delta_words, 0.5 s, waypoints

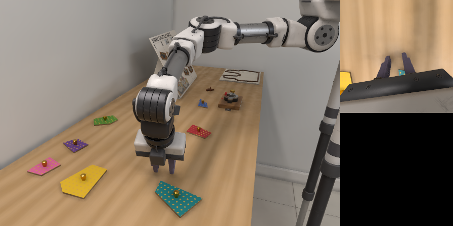R -6 394 580, 8 92 39, 98 -1 -18, 30. Base. Camera 1217, 1 39 92, 100 -2 0

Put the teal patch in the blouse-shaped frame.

R left 3 up 44 near 8 B500500500
